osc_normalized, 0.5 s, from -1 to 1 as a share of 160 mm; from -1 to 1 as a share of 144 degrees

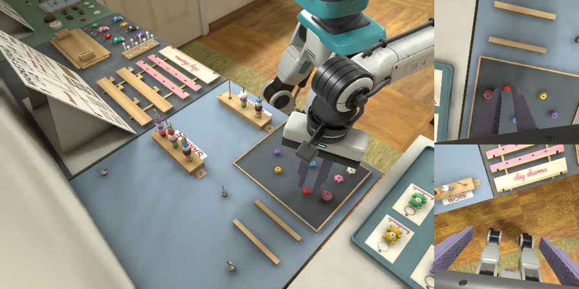R 367 68 262, 0 0 -100, 0 -100 0, 128. L 410 590 49, -1 -1 -100, 70 -72 0, 21. Base. Camera 649 843 565, -13 -63 -77, -95 30 -8

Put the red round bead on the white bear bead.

[0.000, 0.000, 0.000, 0.000, 0.000, 0.000, -1.00, 0.001, 0.002, -0.103, -0.001, -0.002, 0.000, 0.67, 0.000, 0.000, 0.000]
